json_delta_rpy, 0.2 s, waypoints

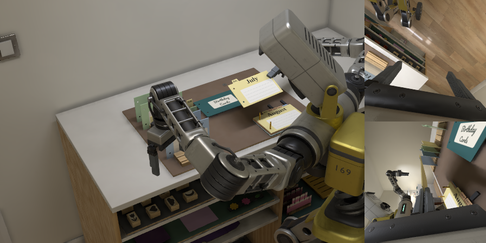R 380 -308 148, 10 98 -17, 29 -19 -94, 1. L 322 360 245, 0 0 -100, 0 100 0, 110. Base. Camera -406 1191 1172, 51 -63 -59, -80 -60 -5

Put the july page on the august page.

{"right": {"position": {"x": -43.0, "y": -16.6, "z": -26.5}, "rotation": {"roll": 4.0, "pitch": 8.0, "yaw": 0.7}, "grip": 0.00}, "left": {"position": {"x": 0.1, "y": 0.0, "z": 0.0}}}
